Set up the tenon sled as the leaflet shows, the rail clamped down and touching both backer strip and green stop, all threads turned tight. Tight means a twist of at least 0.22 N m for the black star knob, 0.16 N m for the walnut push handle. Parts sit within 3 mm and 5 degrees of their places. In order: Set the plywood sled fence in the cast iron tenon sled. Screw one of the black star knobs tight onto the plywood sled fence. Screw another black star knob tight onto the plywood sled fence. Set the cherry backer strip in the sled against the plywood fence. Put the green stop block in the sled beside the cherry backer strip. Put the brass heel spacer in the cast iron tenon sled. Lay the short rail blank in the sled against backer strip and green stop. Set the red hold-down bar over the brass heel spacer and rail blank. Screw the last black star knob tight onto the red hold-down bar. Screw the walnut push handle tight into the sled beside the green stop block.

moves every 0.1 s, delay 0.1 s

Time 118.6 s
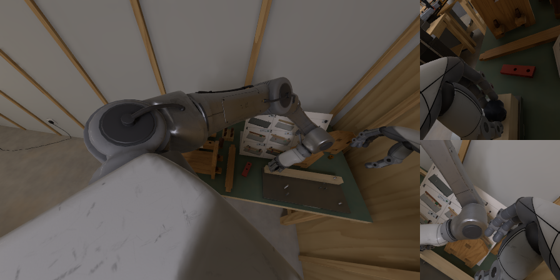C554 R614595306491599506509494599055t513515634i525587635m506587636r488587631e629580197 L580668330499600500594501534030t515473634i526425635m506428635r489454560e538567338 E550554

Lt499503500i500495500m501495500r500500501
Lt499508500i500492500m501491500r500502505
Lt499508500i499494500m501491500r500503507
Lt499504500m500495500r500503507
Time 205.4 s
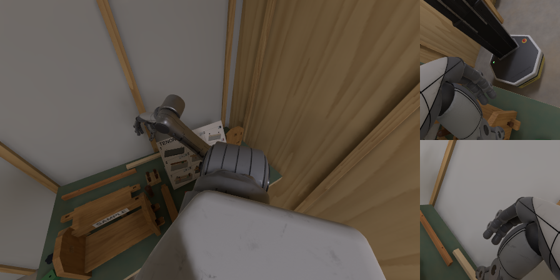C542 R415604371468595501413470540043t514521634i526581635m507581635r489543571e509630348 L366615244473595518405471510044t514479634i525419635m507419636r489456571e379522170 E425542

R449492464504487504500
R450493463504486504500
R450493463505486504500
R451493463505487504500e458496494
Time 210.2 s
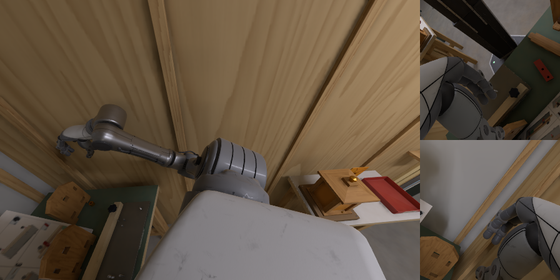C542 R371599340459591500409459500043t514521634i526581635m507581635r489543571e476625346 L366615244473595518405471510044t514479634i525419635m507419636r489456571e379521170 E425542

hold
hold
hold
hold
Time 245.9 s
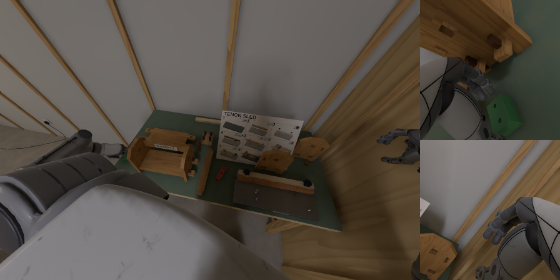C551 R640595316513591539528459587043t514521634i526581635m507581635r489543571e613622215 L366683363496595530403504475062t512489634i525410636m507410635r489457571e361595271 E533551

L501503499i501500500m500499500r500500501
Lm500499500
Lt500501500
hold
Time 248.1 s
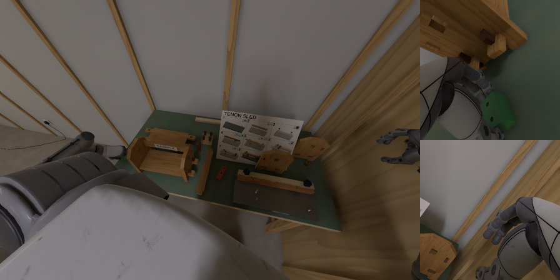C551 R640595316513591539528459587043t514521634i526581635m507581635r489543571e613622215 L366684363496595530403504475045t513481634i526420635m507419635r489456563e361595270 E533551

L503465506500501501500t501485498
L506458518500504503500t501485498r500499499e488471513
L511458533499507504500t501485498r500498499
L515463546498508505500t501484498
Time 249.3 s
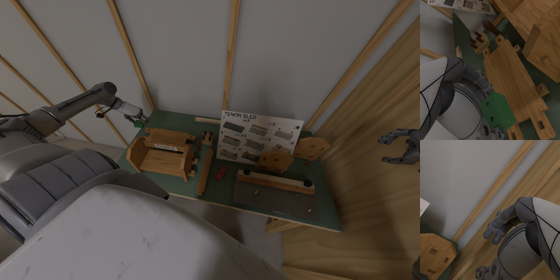C551 R639595315513591538528459587043t514521634i526581635m507581635r489543571e613622214 L396644400491596526401489505045t513481634i526420636m507419635r489453560e363572308 E533551

L559479485499504497500t500484497e501490506
L559480483499504497500t500484497e502490508
L560480482499504496500t500485497e504493510
L560479483499504496500t500485498
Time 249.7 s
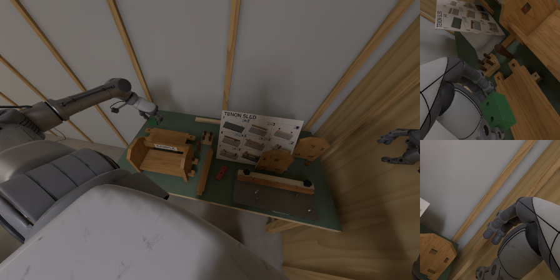C551 R639595316513591539528459587043t514521634i526581635m507581635r489543571e613622214 L418637395495597525401492511045t513481634i526420636m507419635r489453560e363568310 E533551

L560479483499504496500t500485498
L560479483498504496500t500485498
L560479483498504496500t501484497
L560479483499504496500t501484497
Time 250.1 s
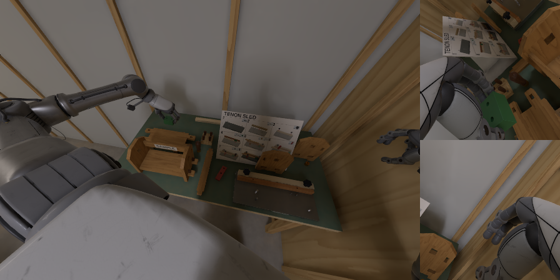C551 R639595316513591538528459587043t514521634i526581635m507581635r489543571e613622214 L447628388500597523402496517045t513481634i526420636m507419635r489453560e368566318 E533551

L560479482499504496500t501484497
L560479482499504496500t501485498
L560479483499505496500t501485498
L547484486t501485498
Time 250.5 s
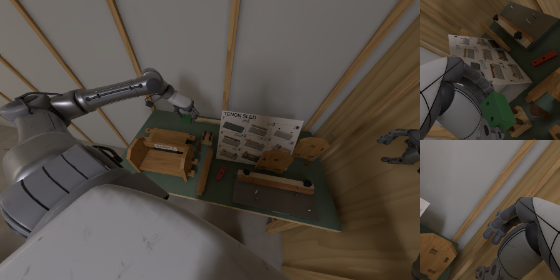C551 R639595316513591538528459587043t514521634i526581635m507581635r489543571e613622214 L469620382504598521402500522045t513481634i526420636m507419635r489453560e374569326 E533551

L524491492500502497500t501484497
Lt501484497
Lt501484497
Lt501485497
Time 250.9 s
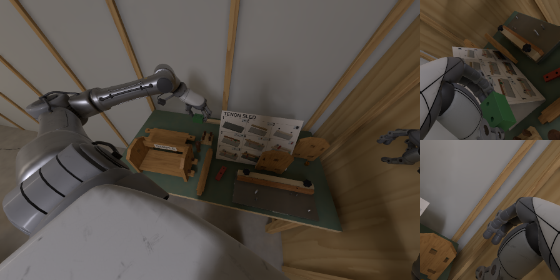C551 R639595315513591539528459587043t514521634i526581635m507581635r489543571e612622214 L481616378508597521403503526045t513481634i526420636m507419635r489453560e379572331 E533551

Lt501485498
Lt501485498
L501500499t501485498
Lt501484497
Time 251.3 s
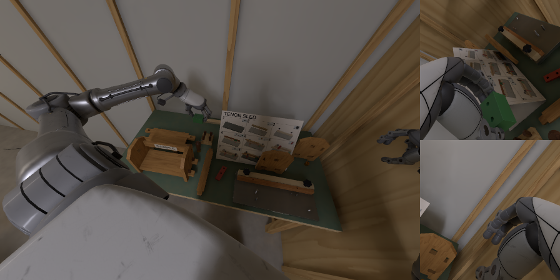C551 R639595315513591539528459587043t514521634i526581635m507581635r489543571e613622214 L482616378509597521403503526045t513481634i526420636m507419635r489453560e379573332 E533551

Lt501484497
Lt501484497
Lt501485498
L504497498t501485498
L525492492500501499500t501485498
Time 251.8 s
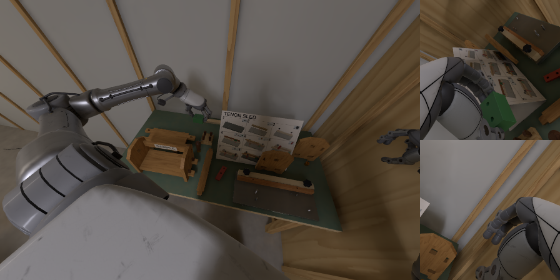C551 R639595315513591539528459587043t514521634i526581635m507581635r489543571e613622214 L482616378509597521403503526045t513481634i526420636m507419635r489453560e380573332 E533551

L548486485500503498500t501484497
L559485480499503498500t501484497
L561488477499502498500t501484497
L560493474500502498500t501485497
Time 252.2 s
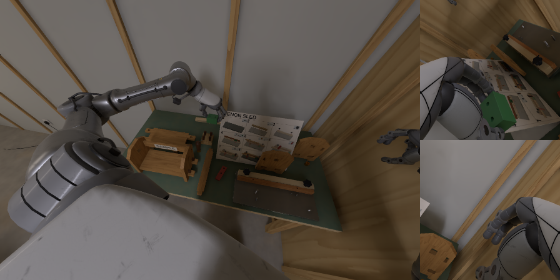C551 R639596315513591538528460587043t514521634i526581635m507581635r489543571e612622214 L505612371511598519404505529045t513481634i526420636m507419635r489453560e395580343 E533551

L558497472t501485498
L557502469501501498500t501485498
L556507468501500498500t501484498e555531511
L554512466501499499500t501484497e557533505
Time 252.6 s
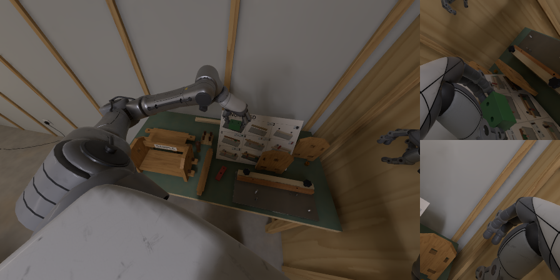C551 R639595315513591538528459587043t514521634i526581635m507581635r489543571e612622214 L529612359513597520405507530045t513481634i526420636m507419635r489453560e417591350 E533551

L553516465t501484497
L551519463501498500500t501484497
L550521462501497500500t501485497
L549521463501497499500t501485497
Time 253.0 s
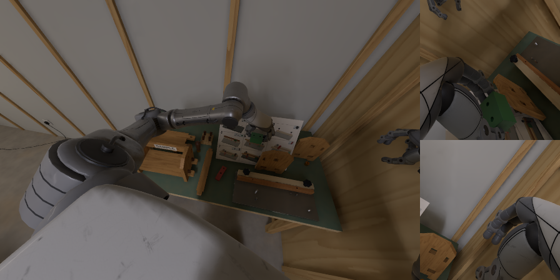C551 R639595315513591538528459587043t514521634i526581635m507581635r489543571e612622214 L552620345511597521404505527045t513481634i526420636m507419635r489453560e441603349 E533551

L548522463501498500500t501485498
L548522463502498500500t501484498
L548523463502497500500t501484498
L547525463t501484497
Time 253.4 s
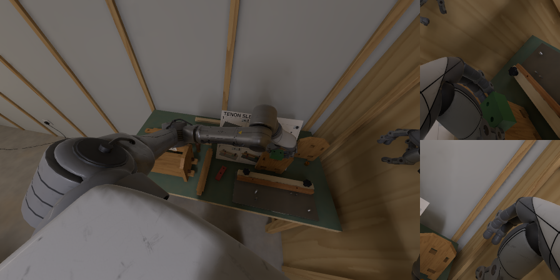C551 R639595315513591539528459587043t514521634i526581635m507581635r489543571e612622214 L573630330509597523403504524045t513481634i526420636m507419635r489453560e464612342 E533551

L545528464501498499500t501484497
L541536467502498499500t501484497
L536543470503498499500t501485497
L530549472503499499500t501485497
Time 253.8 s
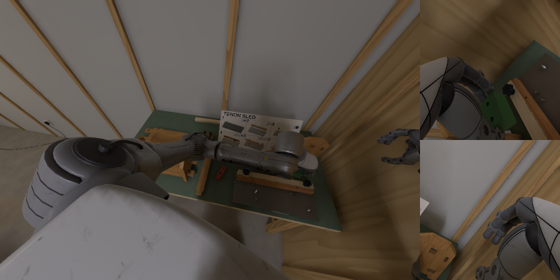C551 R639595315513591539528459587043t514521634i526581635m507581635r489543571e612622214 L591644316508596526402503521045t513481634i526420636m507419635r489453560e481618330 E533551

L524552475503499498500t501485497
L518550481t501484498
L512545486502500498500t501484498
L505534492t501484498
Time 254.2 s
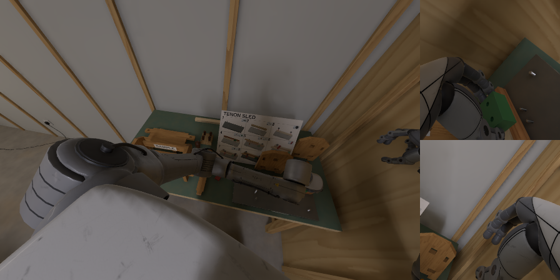C551 R639595315513591539528459587043t514521634i526581635m507581635r489543571e612622215 L600664308509595529402503520045t513481634i526420636m507419635r489453560e486625317 E533551

L500522497t501484497
L498511500t501484497
Lt502484497
Lt501485497
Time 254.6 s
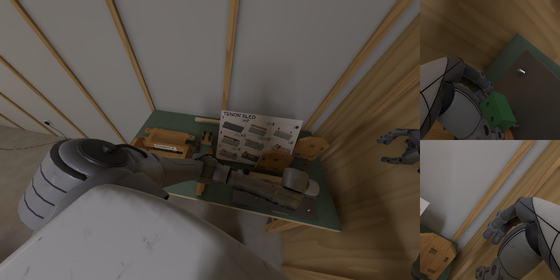C551 R639595316513591539528459587043t514521634i526581635m507581635r489543571e612622215 L601670307510595530402504521045t513481634i526420636m507419635r489453560e486627315 E533551

Lt502485497
hold
Lt502484498
L497499500t502484498m499507499
L496499500t502484498
Lt502484497
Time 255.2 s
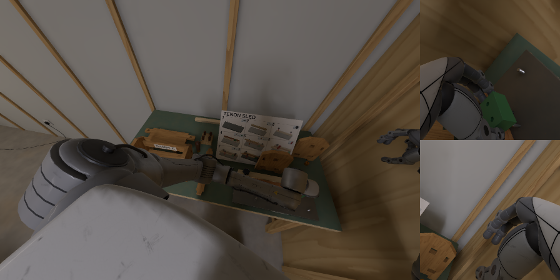C551 R639595316513591539528459587043t514521634i526581635m507581635r489543571e612622215 L601670307510595530402504521045t513481634i526420636m507419635r489453560e486627315 E533551

hold
hold
L499501501t502485497m500508498
L498504501500499500500
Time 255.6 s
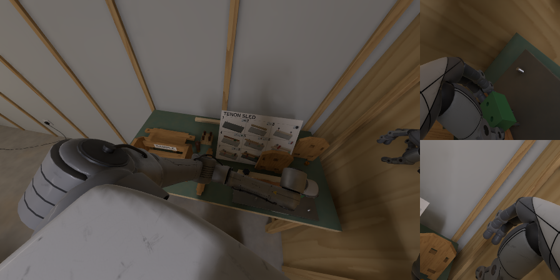C551 R639595316513591539528459587043t514521634i526581635m507581635r489543571e612622215 L600671307510595530402504521045t513481634i526420636m507419636r489453560e485627315 E533551

L498507500
L498507499
L499507499
L499506500
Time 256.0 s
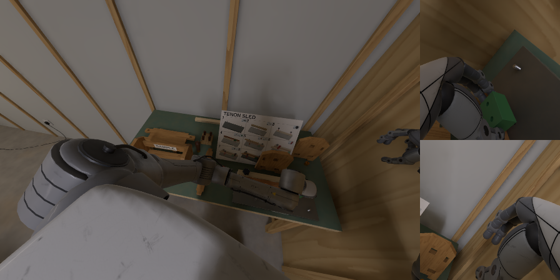C551 R639595315513591539528459587043t514521634i526581635m507581635r489543571e612622215 L600674307510595530402504520045t513481634i526420636m507419636r489453560e485628313 E533551

L498504500
hold
hold
hold
L499501499
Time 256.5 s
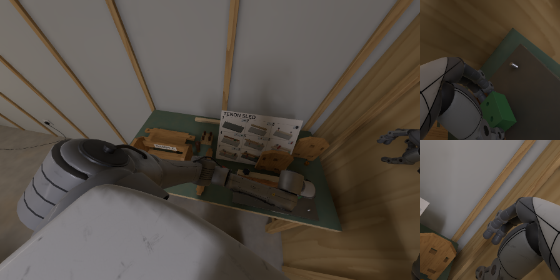C551 R639595316513591539528459587043t514521634i526581635m507581635r489543571e612622215 L600675307510595530402504520045t513481634i526420636m507419636r489453560e485628313 E533551

L499504499
L499506499
L498506500
L498503500
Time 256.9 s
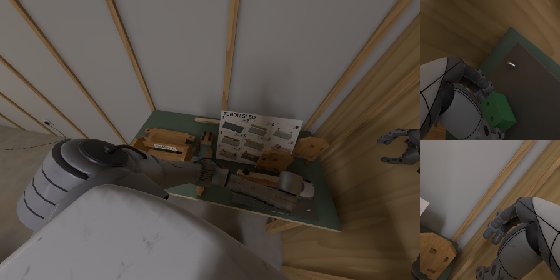C551 R639595316513591539528459587043t514521634i526581635m507581635r489543571e612622215 L600678307509595530402504520045t513481634i526420636m507419636r489453560e485629312 E533551

L499500500
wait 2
Lt501488498i499506499m499506498
Lt500496500i500502500m500502500
Lt500501500i500499500m500499500
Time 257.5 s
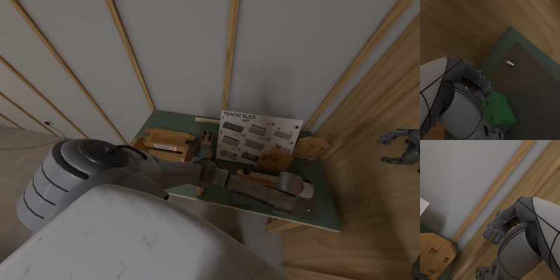C551 R639595316513591539528459587043t514521634i526581635m507581635r489543571e612622215 L600678307510595530402504520046t513481634i526419636m507419635r489453560e485629312 E533551

hold
Li500499500m500499500
Lt500501500i500499500m500499500
Lt500502500i500497500m500497500
Lt499506500i500493500m500493500r500502503
Lt499505500m500494500r500503507
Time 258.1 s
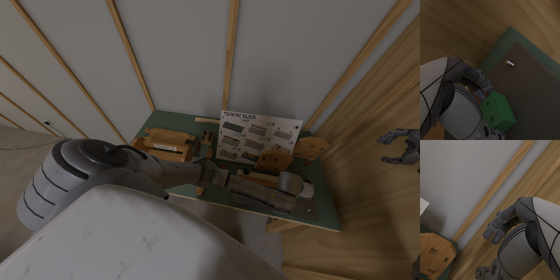C551 R639595316513591539528459587043t514521634i526581635m507581635r489543571e612622215 L600678307510595530402504520051t513484634i526416636m507416636r489453560e485629312 E533551

Lt500502500i499496500r500503507
Lr500502507
hold
Lr500500503
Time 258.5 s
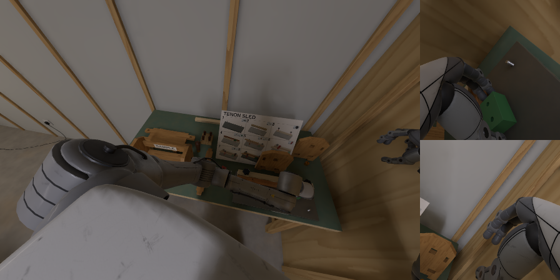C551 R639595316513591539528459587043t514521634i526581635m507581635r489543571e612622215 L600678307510595530402504520060t512487634i525411636m507411636r489457569e485629312 E533551

hold
Lr500500501
Lr500500501
hold
L498498500
L498493500
L498485500
L498473503500499501500
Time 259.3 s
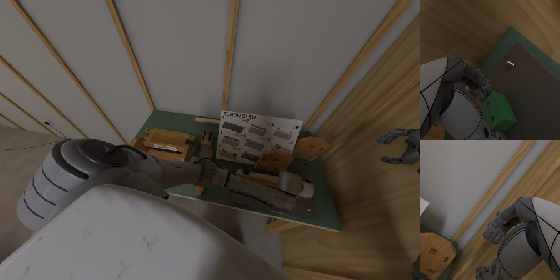C551 R639595316513591539528459587043t514521634i526581635m507581635r489543571e612622215 L600677307510595530402504520060t512487634i525411636m507411636r489457571e484628313 E533551

L496462507
L492453516498497503500
L487448525497496505500
L485447530496495506500
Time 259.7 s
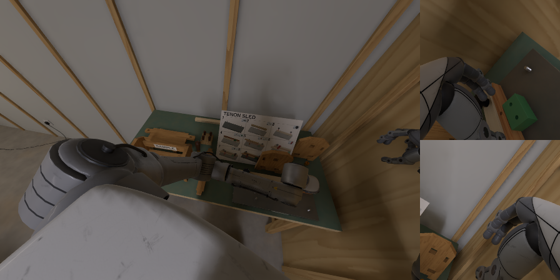C551 R639595316513591539528459587043t514521634i526581635m507581635r489543571e612622215 L598660312506596528401501517060t512487634i525411636m507411636r489457571e485623321 E533551

L484447533496495507500e505470534
L483447533497494507500e504459543
L481447534497494507500e502459540
L478449534496493506500e498467531
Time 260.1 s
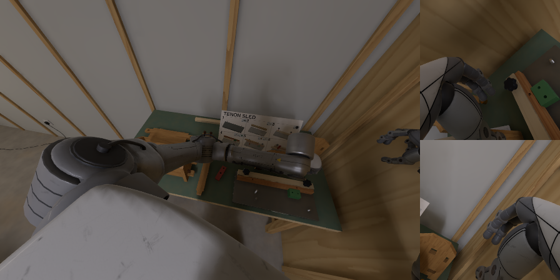C551 R639595315513591539528459587043t514521634i526581635m507581635r489543571e612622214 L591638326496597524401494509060t512487634i525411636m507411636r489457571e485609337 E533551

L473452534496493505500
L467455534496492503500
L462459533496492501500
L457464533496491499500
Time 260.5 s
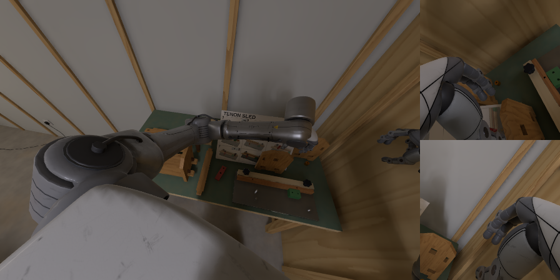C551 R639595315513591539528459587043t514521634i526581635m507581635r489543571e612622214 L579619340489598517401489499060t512487634i525411636m507411636r489457571e478600346 E533551

L453469532496490497500
L448475531495490496500
L445479529495490495500
L442483529495489493500
